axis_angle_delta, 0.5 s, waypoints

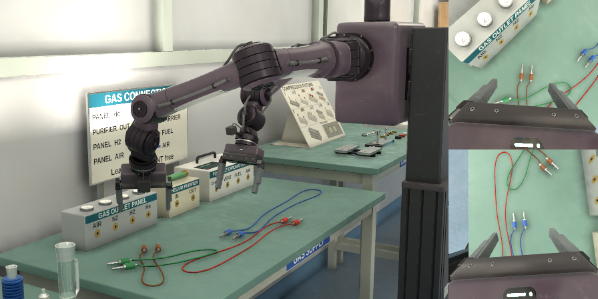R 388 199 876, 0 42 -91, 100 1 0, 110. L 487 498 875, 26 -33 -91, -78 -62 0, 110. Base. Camera -529 1766 1307, 51 -84 -17, -85 -52 0

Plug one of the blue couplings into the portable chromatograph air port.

right position: 0.0 0.0 -4.3
left position: 0.0 0.0 -4.3
base: 0.0 0.0 0.0
